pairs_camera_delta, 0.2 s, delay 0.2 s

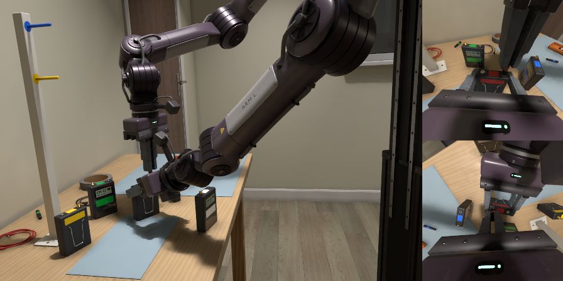R -148 60 865, 5 98 21, -50 21 -84, 8. L -162 116 863, -63 29 72, 70 -20 68, 65. Base. Camera 1145, -6 -97 -22

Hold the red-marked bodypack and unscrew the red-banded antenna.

R: position x=+0 y=+0 z=+1 rotation rx=-2.4 ry=-48.5 rz=-10.7 grip=-8 | L: position x=+0 y=+1 z=+0 rotation rx=-0.2 ry=+0.0 rz=+0.1 grip=-10 | base forward=+0 left=+0 turn_left=+0.0
